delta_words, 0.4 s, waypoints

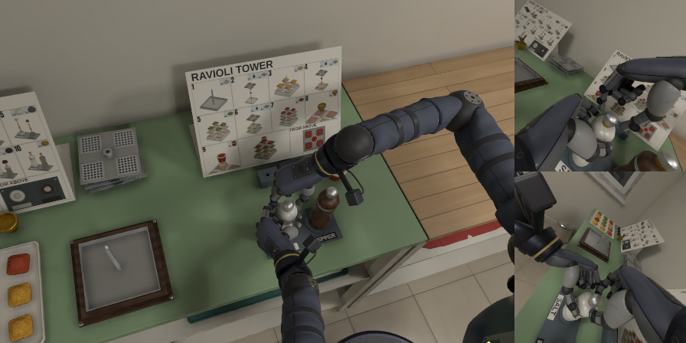R 130 831 426, 0 100 0, -99 0 -14, 21, tips 15 22 124, 15 72 125, 7 43 74, -10 40 66, -21 40 59. L 129 874 423, 40 45 80, 89 0 -45, 31, tips 14 -15 124, 15 -75 126, 7 -45 63, -10 -43 56, -22 -42 51. Base. Camera 1015, 6 85 52, 100 -7 0

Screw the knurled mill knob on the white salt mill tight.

R up 24 near 1 ccw 4 open 2t500499500i500501500m500500500r500500500l500499500 L right 0 close 15t503482497i501518496m500501500r500500500l501501500
